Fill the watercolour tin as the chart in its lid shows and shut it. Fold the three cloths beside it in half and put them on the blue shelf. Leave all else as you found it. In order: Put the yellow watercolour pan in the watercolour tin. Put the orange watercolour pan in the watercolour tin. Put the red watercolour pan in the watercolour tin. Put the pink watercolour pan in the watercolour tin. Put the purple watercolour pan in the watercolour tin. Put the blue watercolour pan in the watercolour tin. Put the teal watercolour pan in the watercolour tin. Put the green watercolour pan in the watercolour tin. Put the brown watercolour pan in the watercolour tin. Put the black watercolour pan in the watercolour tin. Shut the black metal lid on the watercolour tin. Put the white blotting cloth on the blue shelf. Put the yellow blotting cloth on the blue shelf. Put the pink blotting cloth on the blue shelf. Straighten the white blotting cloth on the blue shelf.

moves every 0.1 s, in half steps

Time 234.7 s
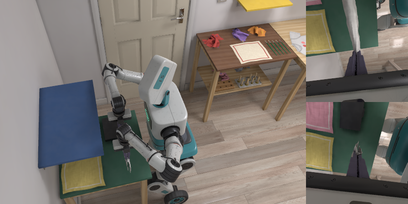C550 R456852492500600500597500524002e437795564 L467851445500600500597500523002e523789395

R500460500e500458500 L499460498e498458501
R500458500e500458500 L500458500e498458501
R501458502e500458500 L500458500e498458501
R500458500e500458500 L500458500e498458501
R500458500e500458500 L500458500e500458500
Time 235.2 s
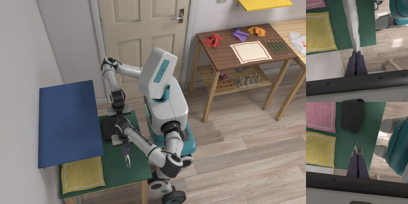C550 R456840492500600500597500524002e437784564 L467840445500600500597500523002e523777395

R500458500e500458500 L500460500e500458500
R500456500e502456499 L500458500e501456502
R500460500e500458500 L502458499e500458500
R500458500e500458500 L502456499e498458501
R500460500e500458500 L500460500e498458501
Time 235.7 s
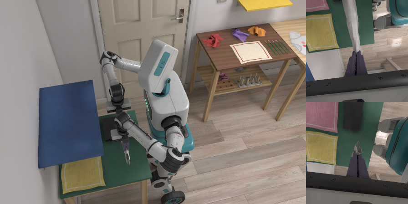C550 R456828492500600500597500524002e437772564 L467828445500600500597500523002e523766395

R500460500e500460500 L500462500e498458501
R501462502e500460500 L500462500e498458501
R500466500e498462501 L500466500e497460499
R498476501e497470499 L500478500e497470499
R500490500 L500490500
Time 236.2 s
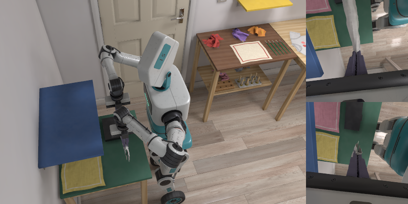C550 R456819492500600500597500524002e436761564 L467819445500600500597500523002e523755395

R500498500
hold
hold
hold
R498496501 L499496498
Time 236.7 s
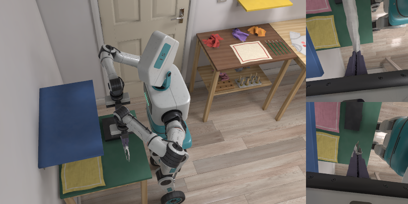C550 R456818492500600500597500524002e436761564 L467818445500600500597500523002e523755395

R496486499501500502500 L495486497499500503500
R489472497499500504500 L489472497497500505500
R484456497499500509500 L484456495496500508500
R478444497497500511500 L479444494497500509500
R475438495497502511500 L477438495497500511500
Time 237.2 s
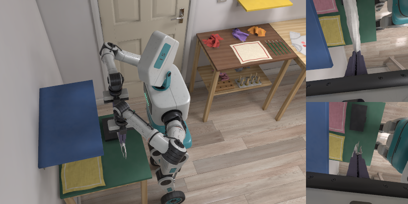C550 R451808491493600498597507524002e439757564 L463807444493600498597507523002e524752397

R475438493499502511500 L475438493497500511500
R475438493500500513500e534452500 L475438493497500511500
R475440493498500513500e537450503 L475438493495498512500
R473440494496500514500e535458504 L472440492496498514500
R468442493497500516500e539458502 L468442491495500516500
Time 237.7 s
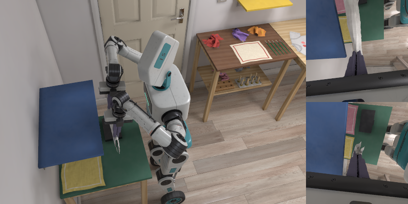C550 R444791489482598496596519523002e447746563 L455791442482598495595519524002e525746401

R465440490495500518500e536462501 L465442488495500518500
R463442489494500521500e529472499 L463442489494500521500
R459446490495500523500 L459446490494500521500
R455452489495500523500 L456452489494500521500
R448468487495500523500 L447468485495500523500
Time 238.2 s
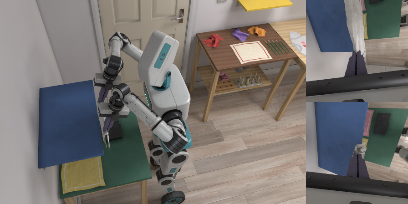C550 R433776486463593491590538521002e455739563 L444776439463593491590538522002e525743404

R438484484495500523500 L438484484495500525500
R431494482495500525500 L431494482493500523500e487508494
R429498483495500525500 L431496482493500523500
R432496484493500525500 L432498484495500525500
R432496484493500523500 L432496484495500525500
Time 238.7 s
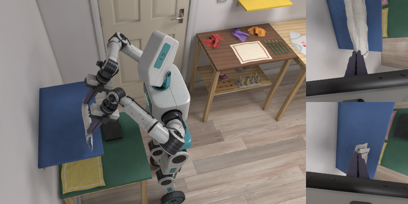C550 R414774481444581487579558519002e454739562 L426775435444582486579558520002e522744404

R432496484493500523500 L432496484495500523500
R432498484494500521500 L431498482495500523500
R434500483495500518500 L434500483496500520500
R434502483497500516500 L436500483497500516500
R434502483496500514500 L434502483496500514500
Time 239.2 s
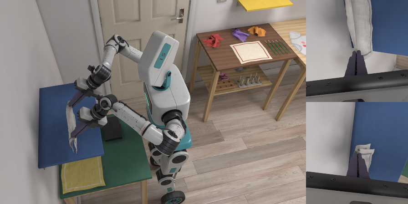C550 R396774477431570484568571516002e451742561 L407774430431570483568571517002e517745404

R434502485496500514500 L434502485496500514500e469510502
R434502485496500514500 L434502483496500514500
R436502483496500514500 L436502483497500516500
R436502483496500514500 L436502485497500516500
R438502484496500514500 L438502484496500514500
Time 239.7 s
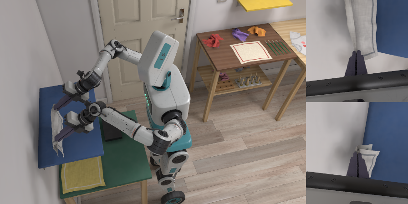C550 R378775472423561482559580514002e448747557 L389775426422560481558580515002e508747405

R450500489497500511500 L448500487497500511500
R464500493499500509500 L464500493499500509500
R482498495 L484500495
hold
hold
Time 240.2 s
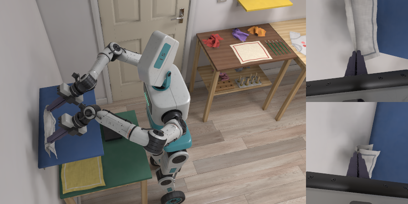C550 R371775471420556481555583513002e446750554 L382775424420556480554583514002e504748406

L500500500
hold
hold
hold
hold
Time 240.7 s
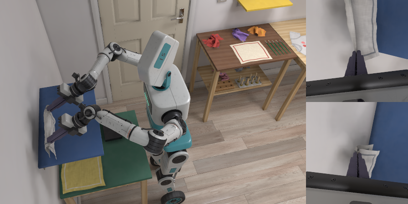C550 R371775471420556481555583513002e446750554 L382775424420556480554583514002e504748406

hold
hold
hold
hold
hold
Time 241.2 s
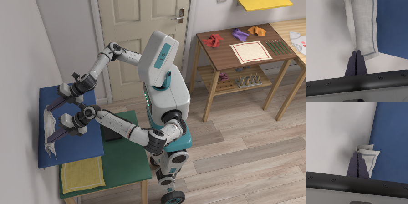C550 R371775471420556481555583513002e446750554 L382775424420556480554583514002e504748406

hold
hold
hold
hold
hold
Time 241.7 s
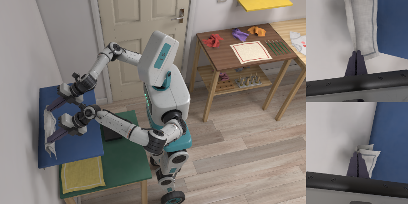C550 R371775471420556481555583513002e446750554 L382775424420556480554583514002e504748406

hold
hold
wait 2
R498500501 L498500501
R489502497499500503500 L489500497499500503500
R475504493499500504500 L475502493499500504500
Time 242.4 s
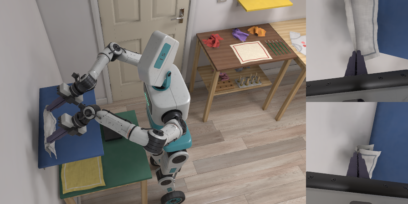C550 R370775471419556481554583513002e446750554 L381775424419555480554583513002e503748407

R459504490498500507500 L459506490498500507500
R448504487499500509500 L450508487498500507500
R445506486499500509500 L445506486499500509500
R450506487497500509500 L450504487499500509500
R473510494 L473508494
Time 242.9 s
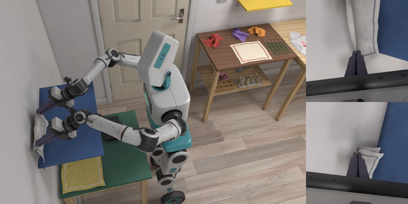C550 R357777467416550480549587511002e444757548 L368777421416550479549586512002e496750410

R498512501 L500514500
R516514505501500497500 L518516505500500500500
R525516507 L525516507499500498500
R527520506501500496500 L527518506501500496500e513504488
R526522509501500496500 L525520507502500493500
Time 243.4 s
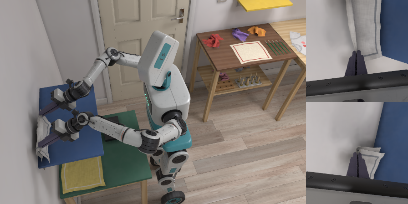C550 R361781468416551480550586512002e443756551 L372781422416551479549586512002e498751407

R527522506502500493500 L525524507502500493500
R527524506502500493500 L527526506502500493500
R527526506502500493500 L527526506502500493500
R526528509501500491500 L527526506502500493500
R525528507501500491500 L527528506502500493500
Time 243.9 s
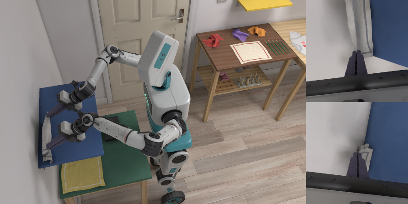C550 R368788470420556481555583513002e443755555 L379788423420556480555583514002e501751405

R525526507502500493500 L527528506501500491500
R527526506504500492500 L527526506501500491500
R528526508503500491500 L527526506501500491500
R528526508501500491500 L527526506501500491500
R525528507501500491500 L525528507501500491500
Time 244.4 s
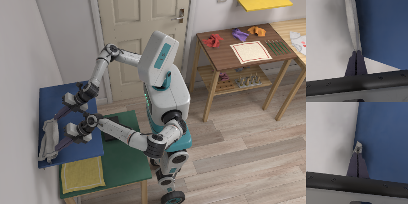C550 R375796472424563482561578515002e442755558 L387796425424563481561578515002e504752403

R525528507503502491500 L525528507503500491500
R527528506503502491500 L527526506503500491500
R527526506503500491500 L527526506501500491500
R523522507501500491500 L523524507501500491500
R518518505501500491500 L518518505502500493500
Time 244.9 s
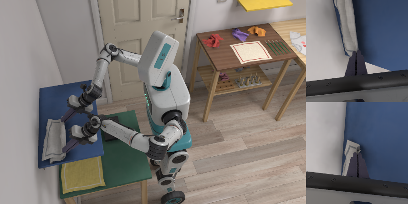C550 R382803474430569483567572516002e441755559 L394803427430569483567573516002e506752401

R511514503 L511512503502500493500e500506494
R506506500501500497500 L506506500
hold
hold
hold
R505500503 L504500501
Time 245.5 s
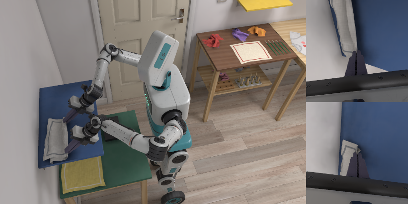C550 R384804474432571484569570517002e441756559 L396804427432571483569570517002e506753401

R512500505 L511500503
R519498507 L520498504
R525496507 L525496507
R527496506 L527496506
R527498506 L527498506
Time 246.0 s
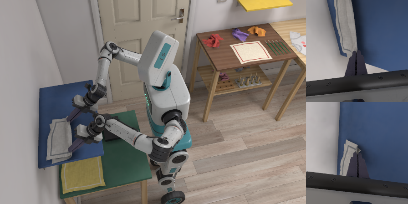C550 R390804475431571484569571516002e441754561 L401804429431571483569571517002e510753399

R527498506 L527498506
R526498509 L527500506
R526498509 L527498506
R525498507 L525498507
R521498506 L521498506
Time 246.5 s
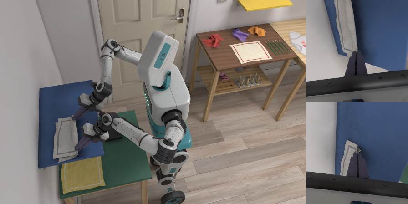C550 R397803477431571484569571516002e443751563 L408803431431571483569571517002e515753398

R514500504 L514498504
R507500502 L507500502
R502500499
hold
hold
hold
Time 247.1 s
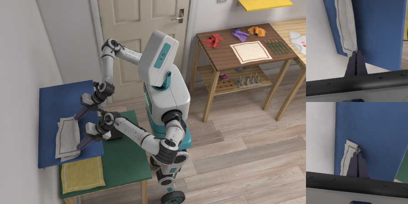C550 R399803478431571484569570516002e443751563 L410803431432571483569570517002e516753397

R507500502 L509502501
R516502505 L516502503
R526502509499500498500 L525502507
R533502511501500497500 L533504511501498497500
R535504512501500497500 L535504512501498496500e515506493
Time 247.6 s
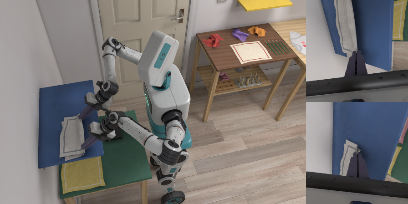C550 R405804479432572484570570517002e444749565 L416804433432572483569570517002e519753396

R535504512501500496500 L535504510501500496500
R533504511 L535504510501500496500
R533504512501502497500 L535504512501500496500
R535504512503502497500 L535504512
R535504510503500495500 L535504510501500497500
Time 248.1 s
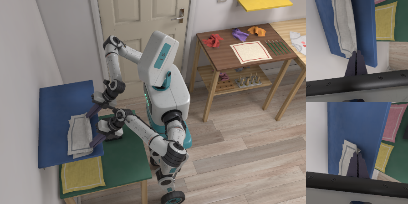C550 R415805482434574485572568517002e445748566 L426805436434573484571568518002e524754395

R528504508 L528504508501500497500
R519502507 L519504507
R509502503 L509502503499500498500
R503500501
hold
hold
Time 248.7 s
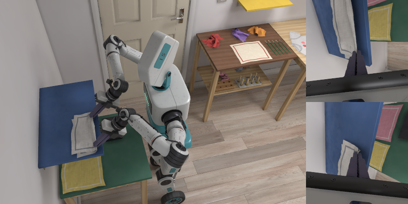C550 R418805484435575485572567517002e446747567 L430805437435574484572567518002e526755394

R497498499500500500520 L497496499500500500520
R496496499 L496494499
R497496499 L497496499
hold
hold
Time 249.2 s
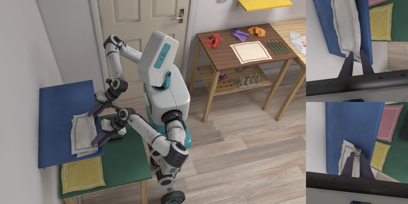C550 R418804483435575485572567517022e446747567 L429804437435574484572567518022e526755395

hold
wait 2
R505500503 L505498503
R511498503 L511498503
R518496505 L518496505
R523494505 L523496505
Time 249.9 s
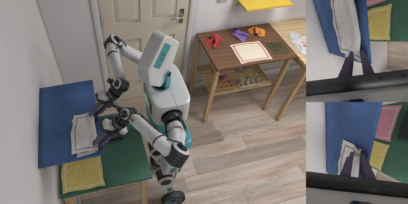C550 R420804484435574485572567517022e446746567 L431804438435574484572567518022e528755394

R523490507499500498500 L523490505501500497500
R521484506501500496500 L521484506501500496500
R514474504503500489500e509488503 L514474504501500489500
R509466501503500484500 L509466501503500484500
R504470501504500486500 L504470501504500486500
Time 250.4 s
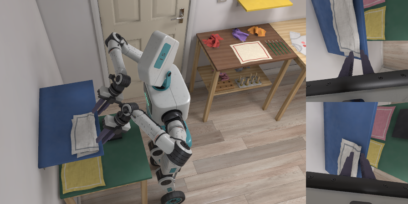C550 R425798485441579486577561518022e448744568 L436798439441579485577561519022e529752396

R504478501503500491500 L503478501503500491500
L503488501
L500496500499500498500
R500500500
hold
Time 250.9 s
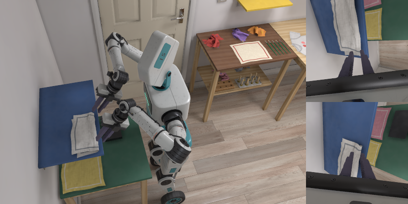C550 R425795485444582487580557519022e449743568 L437795439445582486580557519022e528750397

hold
hold
R480502496 L482502497e485504499
R458504493 L460506494
R431510486 L438510488
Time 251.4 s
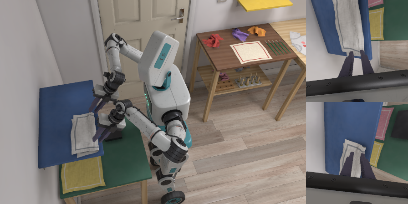C550 R419796484444582487580557519022e448745568 L431796438445582486580557520022e525750398

R415510483 L422510485
R410510482 L415510485
R413510484 L420510486
R433512488 L444512490
R457514491 L471516495
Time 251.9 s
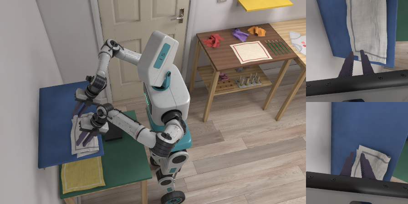C550 R398799480445582487580557519022e442752563 L412800435445582486580557519022e512748403

R482516495 L491516499
R496518499 L499518498
R500520500 L500518500
R500520500 L500518500
R500516500 L500516500
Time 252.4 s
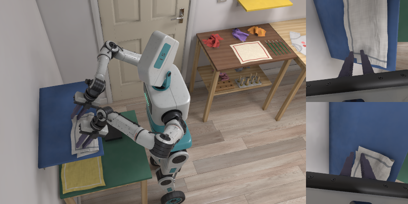C550 R396804480444582487580558519022e441754563 L411804434445582486580557519022e511749402

R502512499 L500510500
hold
L500502500
R500502500 L500502500
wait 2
R499502498 L504502499
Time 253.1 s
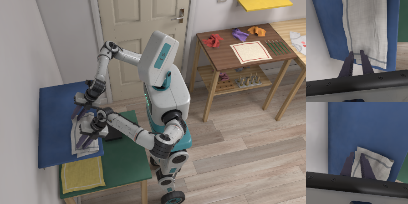C550 R396805480444582487579558519022e440755563 L411805434444582486580557519022e511750402

R500502494 L508502498
R501502491 L511502494
R501502491 L509502495
R499502492 L509502495
R500502494 L509502495
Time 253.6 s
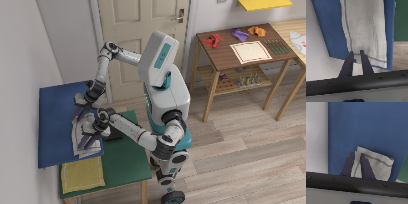C550 R397805478444582487579558519022e441755561 L414805433444582486579557519022e513750400

R499502496
hold
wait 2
L498502501
R499502503 L494502502
R498502507 L493502504
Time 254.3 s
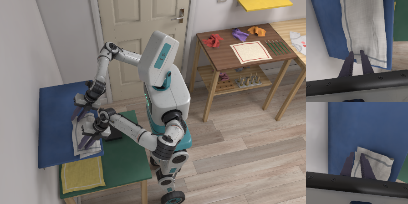C550 R397805478444582487579558519022e441755561 L414805433445582486580557520022e513750400

R497502509 L490502507
R497502511 L488502508
R495502512 L488502508
R495502512 L490502507
R497502509 L490502507
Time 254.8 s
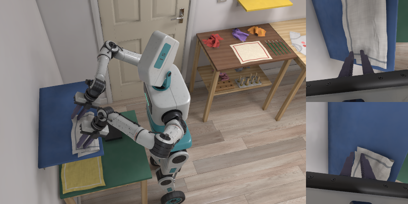C550 R396805481444582487579558519022e440755564 L412805435445582486580557519022e511749402

R499502509 L490502507e489504499
R498502507
L495502504
hold
L498502501
hold
R498502501
